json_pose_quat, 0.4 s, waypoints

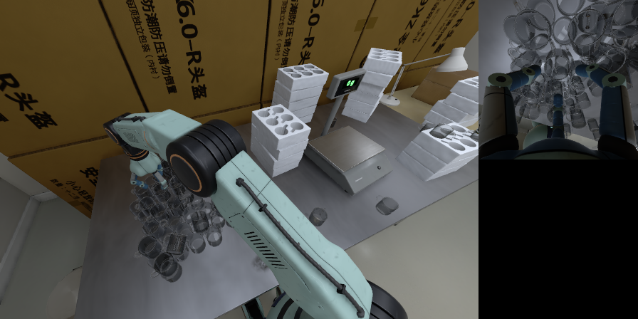R 541 324 948, 0 -1 -100, 8 -100 1, 62, tips 0 -39 146, 34 20 147, -34 20 146. Base. Head -22 47. Camera 47 180 1505, 63 -26 -73, -38 -93 0
{"arm": {"position": [0.541, 0.324, 0.948], "rotation": [0.005, 0.999, 0.042, -0.002], "gripper": 0.062, "thumb": [0.000, -0.039, 0.146], "index": [0.034, 0.020, 0.147], "middle": [-0.034, 0.020, 0.146]}, "base": [0.000, 0.000, 0.000], "head": [-0.387, 0.820]}

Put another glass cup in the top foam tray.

{"arm": {"position": [0.541, 0.324, 0.901], "rotation": [0.005, 0.999, 0.047, -0.002], "thumb": [0.000, -0.038, 0.146], "index": [0.034, 0.020, 0.146]}}
